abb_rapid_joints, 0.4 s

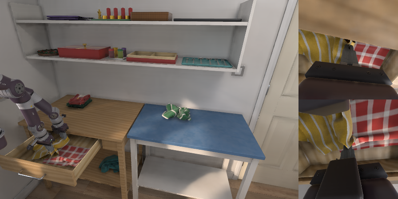R joints -20 25 94 52 8 -5 0, 354 -84 770, 21 7 -97, 22 -98 -2, 3. L joints -33 67 39 40 -11 27 -125, 484 -60 769, 14 2 -99, 21 -98 1, 2. Torso joints 793. Base. Camera -173 -1015 1537, 84 35 -42, 40 -92 1
T_ROB_R: MoveAbsJ [-20.3,25.4,94.1,52.4,8.3,-5.0,-0.4], vmax, fine, tool0;
T_ROB_R: g_MoveTo 3.2;
T_ROB_L: MoveAbsJ [-32.7,67.4,39.3,40.2,-11.3,27.2,-125.3], vmax, fine, tool0;
T_ROB_L: g_MoveTo 2.2;
Set_torso [793.2];
Set_base [0.0,0.0,0.0];

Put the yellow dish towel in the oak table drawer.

T_ROB_R: MoveAbsJ [-11.2,33.0,91.2,50.7,-8.1,-7.8,7.1], vmax, fine, tool0;
T_ROB_R: g_MoveTo 0.1;
T_ROB_L: MoveAbsJ [-36.1,80.5,29.2,30.9,-9.9,33.4,-123.8], vmax, fine, tool0;
T_ROB_L: g_MoveTo 0.0;
Set_base [-0.1,0.1,0.0];
